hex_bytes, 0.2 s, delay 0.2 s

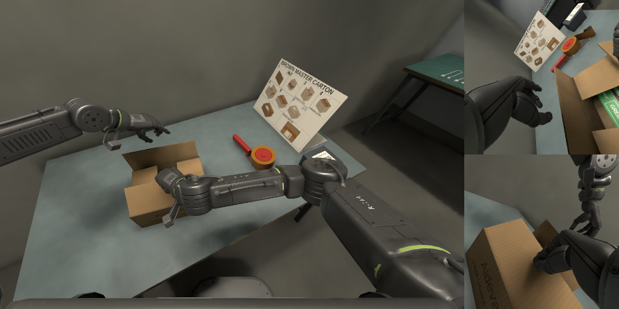R -204 481 266, -28 93 24, -72 -37 59, 0, tips 12 34 105, 18 41 105, 4 40 104, -10 38 100, -23 44 91. L -260 408 416, -5 97 23, -79 10 -60, 34, tips 13 -23 104, 18 -87 105, 3 -52 105, -10 -52 103, -23 -46 92. Base. Head 0 50. Camera 636, 0 77 64, 100 0 0

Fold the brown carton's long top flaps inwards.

800800800800800800FFF8008008008008008008008008008008008008008008007E98058A280F7D27A9AEE8017D88018008008008008268018008297FB800800800800800800800800
